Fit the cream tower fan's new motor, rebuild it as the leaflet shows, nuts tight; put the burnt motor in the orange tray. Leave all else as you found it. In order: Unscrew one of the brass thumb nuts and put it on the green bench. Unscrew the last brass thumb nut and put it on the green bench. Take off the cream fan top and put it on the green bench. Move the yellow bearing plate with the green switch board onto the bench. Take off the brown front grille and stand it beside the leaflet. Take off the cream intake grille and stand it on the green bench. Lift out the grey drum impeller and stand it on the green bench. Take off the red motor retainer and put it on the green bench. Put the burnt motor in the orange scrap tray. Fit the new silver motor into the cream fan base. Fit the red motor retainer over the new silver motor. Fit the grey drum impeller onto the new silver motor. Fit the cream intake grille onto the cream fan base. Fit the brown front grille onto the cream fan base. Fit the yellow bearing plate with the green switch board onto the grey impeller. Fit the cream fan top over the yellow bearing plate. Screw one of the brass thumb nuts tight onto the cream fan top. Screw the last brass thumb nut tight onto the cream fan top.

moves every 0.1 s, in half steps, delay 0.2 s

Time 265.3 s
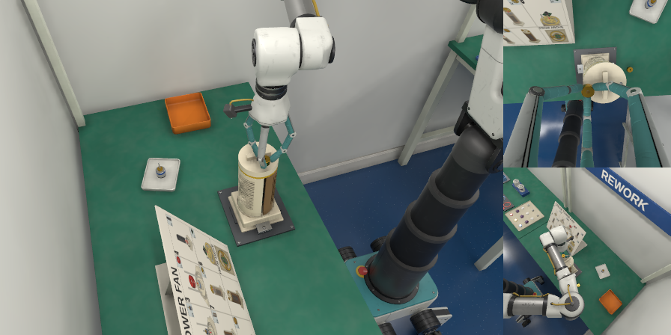C551 R510680398500600500525500597019t500485698i515509700m487508699e525600488

R537544405500580500500
R537574401500590500500i480492492m517493493
R536600409500594500500t500511497i478491492m520492492
R536616421500596500500t500512496i476490490m522491491
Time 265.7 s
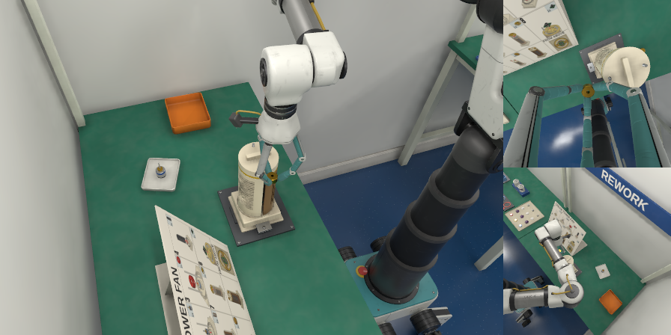C551 R515682385500600500558500581019t500485698i515510700m487508699e521601477

R534624433499596502500t500513496i475489490m523490491
R532628443499596502500
R533632448499596502500i476489491
R532632450499594502500
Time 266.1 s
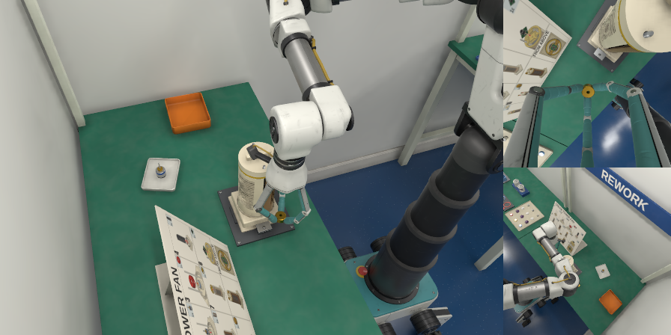C551 R520702371501600500592499538019t500485698i515510700m487508699e520614463

R532632450499594502500
R529630453499590502500
R523622464499570502500e540578459
R517608476499546502500
